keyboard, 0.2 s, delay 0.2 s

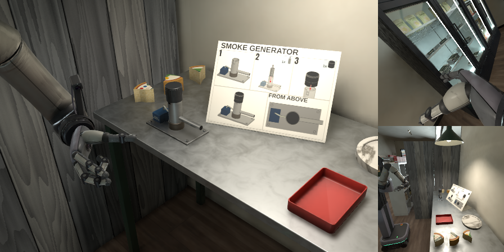R -137 363 501, 94 3 -33, -34 13 -93, 81, tips 13 -11 103, 20 89 104, 5 90 105, -9 34 56. Base. Camera 1563, -3 52 85, 100 5 0

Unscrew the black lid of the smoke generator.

B 56 6 0.0
